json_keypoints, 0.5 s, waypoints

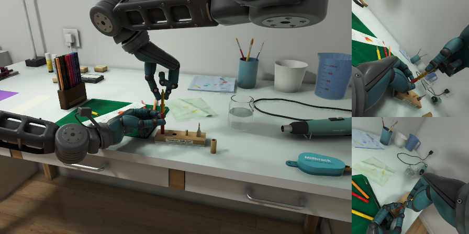R 492 -149 125, -1 0 -100, 50 -86 -1, 0, tips 15 36 124, 16 55 126, 7 44 66, -10 42 59. L 485 -144 56, 28 -96 -3, -96 -28 1, 4, tips 16 -39 124, 22 -59 123, 5 -58 122, -10 -40 67. Base. Camera -123 -373 372, 86 27 -43, 29 -96 0
{"right": {"points": [493.5, -149.1, 245.5, 487.0, -140.4, 125.5, 497.1, -157.6, 125.4], "thumb": [15.5, 36.1, 124.1], "index": [16.2, 54.5, 125.7], "middle": [6.6, 43.9, 66.4], "ring": [-9.9, 41.6, 58.9]}, "left": {"points": [451.1, -28.6, 60.3, 473.4, -147.0, 56.2, 496.9, -140.1, 56.0], "thumb": [15.7, -39.1, 124.1], "index": [21.7, -58.7, 122.9], "middle": [4.6, -58.5, 122.3], "ring": [-10.1, -40.2, 66.5]}, "base": [0.0, 0.0, 0.000]}

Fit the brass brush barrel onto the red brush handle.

{"right": {"points": [493.3, -148.8, 245.3, 484.0, -135.3, 125.4, 499.6, -162.0, 125.2], "thumb": [15.3, 28.1, 124.4], "index": [15.1, 64.2, 125.0], "middle": [6.6, 43.9, 67.7], "ring": [-9.9, 40.6, 63.0]}, "left": {"points": [451.3, -28.1, 60.6, 475.9, -146.0, 56.5, 495.0, -140.3, 56.3], "thumb": [18.3, -59.3, 116.1], "index": [20.9, -48.8, 119.0], "middle": [4.8, -49.7, 117.9], "ring": [-10.1, -40.4, 66.0]}, "base": [0.0, -0.1, 0.000]}
